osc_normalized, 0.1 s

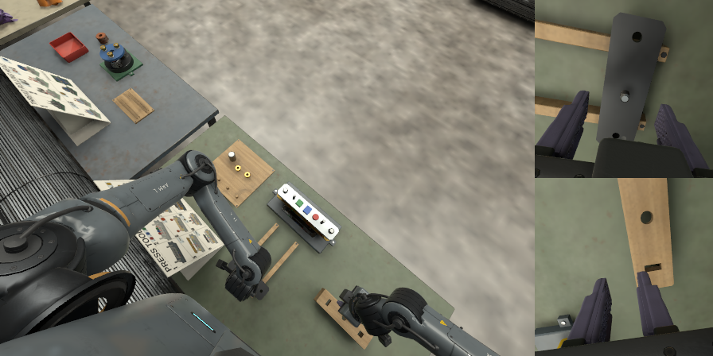R 251 -250 131, 0 0 -100, -99 17 0, 29. L 119 60 81, 0 0 -100, -99 17 0, 72. Base. Camera 206 31 940, 30 20 -93, 56 -83 0

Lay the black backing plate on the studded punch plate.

[0.000, 0.000, 0.000, 0.000, 0.000, 0.000, 0.38, -0.003, 0.002, -0.041, 0.000, 0.000, 0.000, -0.54, 0.000, 0.000, 0.000]
